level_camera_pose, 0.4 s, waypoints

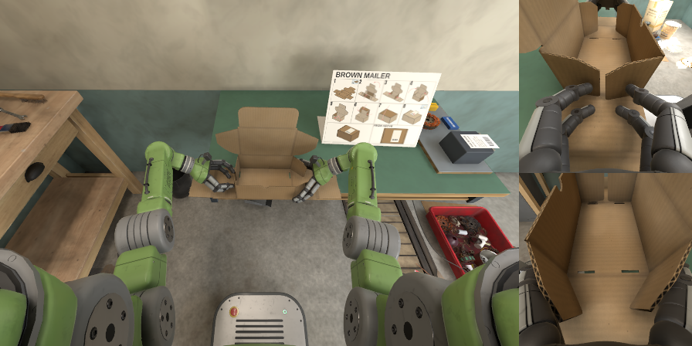R 135 675 442, -78 62 1, 1 -1 100, 126, tips 19 -86 138, 18 92 137, -18 81 142, -18 -74 145. L -115 662 443, 83 56 0, 0 0 -100, 47, tips 18 36 147, 18 -26 146, -18 -24 145, -18 24 145. Base. Head 0 54. Camera 697, 0 81 58, 100 0 0
R534669360422562501501499600126t500500500i500500500m500500500r500500500 L471665361583556500500500400047t500500500i500500500m500500500r500500500 B500500500 E500500

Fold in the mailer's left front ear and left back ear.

R534669360422562500500500600126t500503502m500490504r500510503 L476664361579561500501500400053t501501499i500493500m500490501r500510501
